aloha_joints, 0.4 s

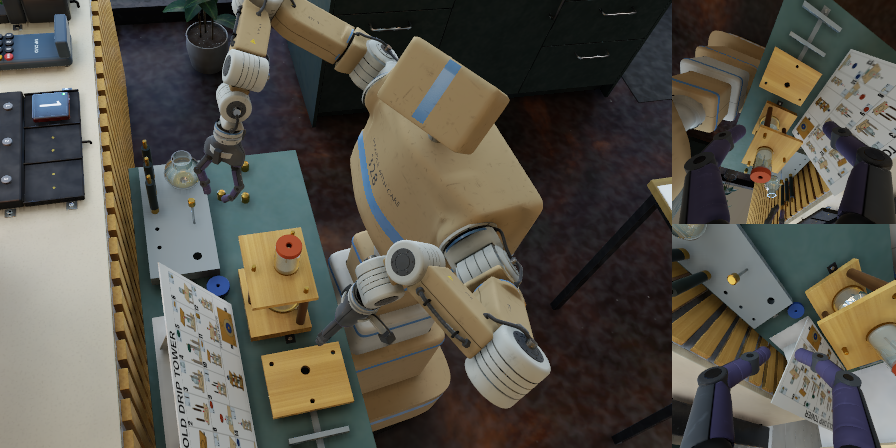R joints 119 34 -106 112 -64 10 37, 427 -163 249, 24 25 -94, -71 71 1, 27, tips 0 -24 145, 0 20 145. L joints 144 49 -107 135 -71 36 25, 289 241 317, 7 -16 -98, 92 40 0, 90, tips 0 54 146, 0 -53 147. Torso joints 463. Base. Camera 614 665 1436, -29 -47 -83, -93 35 13
[2.513, 0.849, -1.867, 2.359, -1.231, 0.630, 0.434, 0.72, 0.000, 0.054, 0.146, 0.000, -0.053, 0.147, 2.078, 0.590, -1.842, 1.958, -1.118, 0.170, 0.639, 0.22, 0.000, -0.024, 0.145, 0.000, 0.020, 0.145, 0.463, 0.000, 0.000, 0.000]

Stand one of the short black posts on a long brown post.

[2.515, 0.848, -1.866, 2.359, -1.232, 0.632, 0.434, 0.72, 0.000, 0.054, 0.146, 0.000, -0.054, 0.147, 2.015, 0.675, -1.993, 1.629, -1.029, 0.270, 0.158, 0.30, 0.000, -0.028, 0.146, 0.000, 0.027, 0.147, 0.463, 0.000, 0.000, 0.000]
